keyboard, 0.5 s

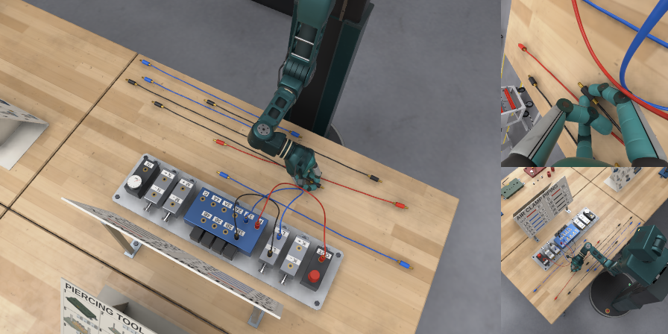R 234 1212 549, 56 79 -26, -72 62 33, 20, tips 0 29 105, 14 8 153, -8 5 151. Base. Camera 1233, 2 90 44, 100 -2 0

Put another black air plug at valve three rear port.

> a3 r16 w1 x15
